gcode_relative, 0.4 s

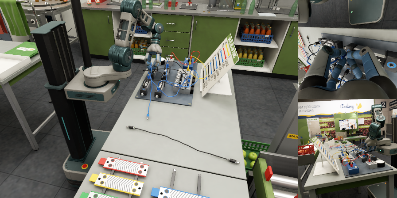R 379 201 932, -5 -57 -82, 75 52 -40, 13, tips 0 -20 156, 11 0 153, 0 12 153, -17 0 155. Base. Camera 572 -1043 1584, -14 80 -59, 99 17 -1

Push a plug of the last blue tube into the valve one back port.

G91 G1 X-0.2 Y0.2 Z-4.7 A0.0 B0.0 C0.0 S0.0
M100 (thumb) 0.0 -3.0 1.9
M100 (index) 5.0 0.0 2.0
M100 (middle) 0.0 5.4 2.9
M100 (ring) -5.0 0.0 3.0
